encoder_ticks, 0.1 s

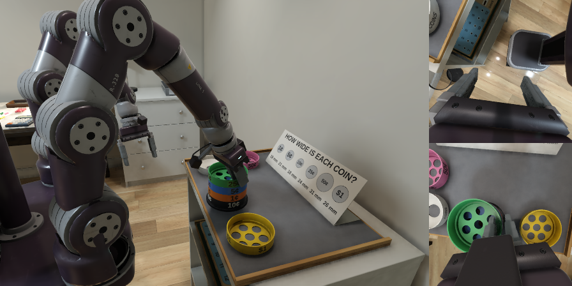R joints -8 4 14 121 -19 17 28, 449 -153 113, 43 -3 -90, -5 -100 1, 22. L joints 24 0 19 130 29 41 40, 299 216 69, 3 -34 -94, -100 3 -5, 94. Torso joints 553. Camera 21 -601 486, 55 73 -40, 80 -60 1
1953,2091,2203,3428,1837,2244,2361,22,2320,2045,2265,3531,2383,2516,2500,94,553

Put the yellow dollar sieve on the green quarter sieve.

1954,2077,2179,3424,1873,2284,2322,22,2320,2045,2265,3531,2383,2516,2499,94,553
